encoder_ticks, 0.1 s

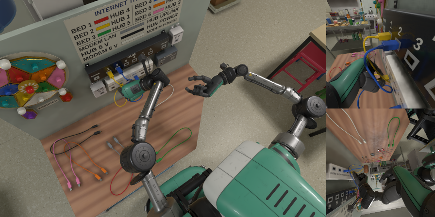R joints 119 79 -101 113 -23 49 -28, 510 -144 321, 56 80 20, -42 48 -77, 17, tips 15 25 124, 15 69 125, 7 43 74, -10 40 66, -21 39 59. L joints 120 3 -111 60 70 -100 157, 685 88 228, 57 5 -82, 9 -100 0, 2, tips 13 -35 124, 16 -60 126, 7 -46 63, -10 -43 55, -22 -42 51. Torso joints 191. Base. Camera 237 261 1099, 28 -29 -92, -55 -83 9
3402,2948,895,3333,1790,2608,1735,17,15,25,124,15,69,125,7,43,74,-10,40,66,-21,39,59,3409,2086,781,2727,2846,913,3838,2,13,-35,124,16,-60,126,7,-46,63,-10,-43,55,-22,-42,51,191,0,0,2048

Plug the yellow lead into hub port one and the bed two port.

3402,2947,894,3332,1790,2609,1735,17,15,24,124,15,70,125,6,43,73,-10,40,66,-22,39,59,3408,2083,782,2721,2846,915,3835,0,20,-74,103,24,-21,103,7,-46,63,-11,-42,56,-21,-41,51,191,0,0,2048
